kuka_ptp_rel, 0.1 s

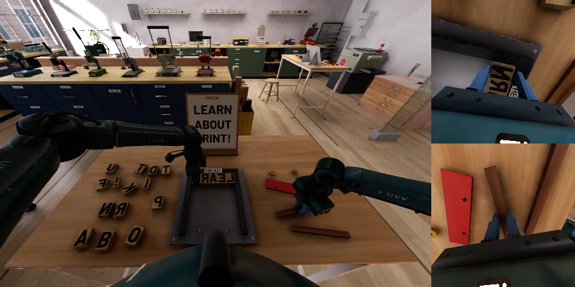R joints 62 70 -86 118 -109 75 -53, 359 -304 21, 0 0 -100, -97 -22 0, 16. L joints 88 21 -110 85 -90 69 -25, 485 81 41, 0 1 -100, 100 1 0, 55. Torso joints 478. Base. Head 0 40. Camera 114 0 535, 77 0 -64, 0 -100 0

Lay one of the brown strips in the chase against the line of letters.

R: PTP_REL {A1 0.17, A2 0.14, A3 0.16, A4 0.23, A5 0.20, A6 0.26, A7 0.01}
R: GRIP(9.9)
L: PTP_REL {A1 0.20, A2 0.05, A3 0.11, A4 0.09, A5 0.15, A6 0.20, A7 -0.02}
